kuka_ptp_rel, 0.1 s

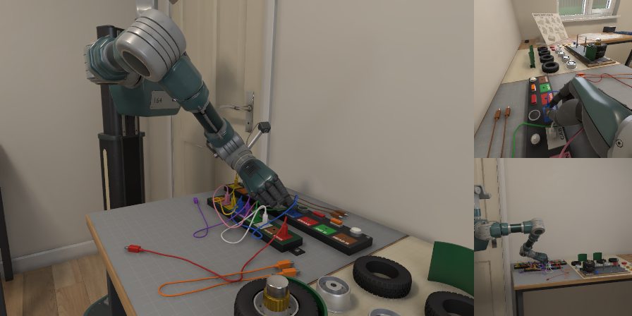R joints 95 24 -135 111 -161 83 3, 583 -75 41, 62 30 -73, 57 -81 16, 0, tips 19 40 124, 16 57 126, 6 45 63, -10 43 56, -22 41 51. Torso joints 641. Base. Camera 810 -708 293, -50 84 -21, 86 51 3

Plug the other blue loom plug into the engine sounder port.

PTP_REL {A1 -0.37, A2 -0.24, A3 -0.01, A4 -0.11, A5 -0.15, A6 0.25, A7 0.22}
SET_index({index_x -0.2, index_y -1.0, index_z -0.5})
